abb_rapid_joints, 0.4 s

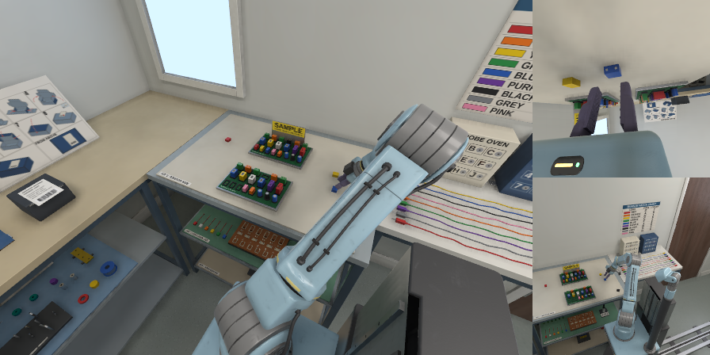R joints 123 44 26 96 1 63 -135, 16 -520 51, 55 2 -83, -5 100 -1, 29. Torso joints 483. Base. Head -63 43. Camera -22 111 626, 33 -65 -68, -89 -45 0
MoveAbsJ [122.9,44.2,25.8,95.7,1.4,62.8,-134.9], vmax, fine, tool0;
g_MoveTo 29.0;
Set_torso [483.3];
Set_base [0.0,0.0,0.0];
Set_head [-62.9,43.0];

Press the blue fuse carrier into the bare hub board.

MoveAbsJ [122.9,46.1,25.5,97.2,2.9,58.9,-134.8], vmax, fine, tool0;
